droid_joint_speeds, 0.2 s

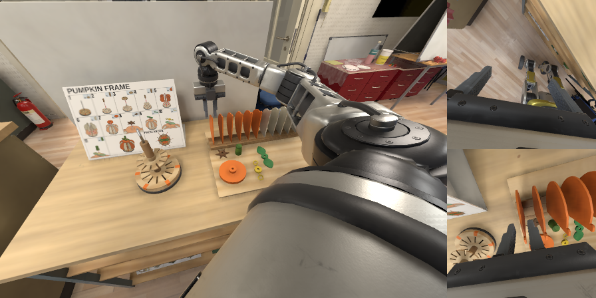R joints 73 60 -63 76 -102 99 48, 493 -423 176, 1 0 -100, -57 -82 0, 24. L joints 108 71 -78 134 -65 106 -112, 280 250 302, 0 0 -100, 0 -100 0, 110. Torso joints 449. Base. Head -48 45. Camera 94 -60 504, 47 -52 -71, -74 -67 0

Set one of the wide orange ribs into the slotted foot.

[-0.20, 0.01, -0.04, -0.01, -0.03, -0.23, -0.01, 0.78, 0.00, 0.00, 0.00, 0.00, 0.00, 0.00, 0.00, 0.00, 0.000, 0.000, 0.000, 0.00, 0.00, 0.00]
